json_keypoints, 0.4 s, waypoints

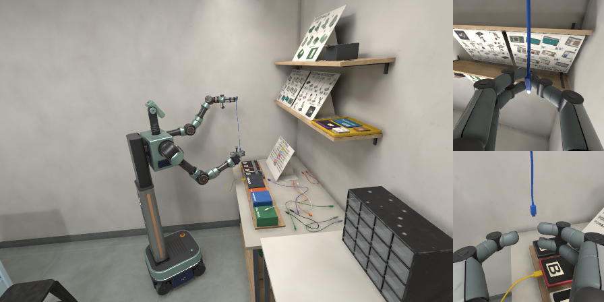R 724 -79 1024, 62 77 -14, 78 -62 0, 24, tips 0 -21 129, 12 20 131, -12 20 131. L 774 -14 1491, 73 -68 0, 68 73 0, 3, tips 0 10 145, 12 -10 146, -12 -10 147. Base. Camera -335 -1764 1800, 46 82 -35, 86 -51 -8
{"right": {"points": [649.4, -171.5, 1040.6, 706.4, -65.0, 1023.7, 740.8, -92.4, 1023.8], "thumb": [0.0, -21.4, 129.5], "index": [11.5, 19.7, 130.9], "middle": [-11.5, 19.7, 130.8]}, "left": {"points": [686.5, 68.6, 1490.9, 781.7, -5.2, 1491.1, 766.2, -21.8, 1491.1], "thumb": [0.0, 10.0, 145.3], "index": [11.5, -9.7, 146.3], "middle": [-11.5, -10.0, 146.7]}, "base": [0.0, 0.0, 0.000]}

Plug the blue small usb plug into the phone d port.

{"right": {"points": [648.8, -172.6, 1040.4, 705.8, -66.1, 1023.5, 740.2, -93.6, 1023.7], "thumb": [0.0, -21.4, 129.4], "index": [11.5, 18.8, 130.4], "middle": [-11.5, 19.6, 130.7]}, "left": {"points": [686.7, 69.7, 1492.1, 780.3, -6.1, 1491.5, 766.5, -20.5, 1491.4], "thumb": [0.0, -3.2, 139.2], "index": [11.5, 0.5, 142.2], "middle": [-11.5, 1.2, 141.7]}, "base": [-0.3, 0.0, 0.001]}
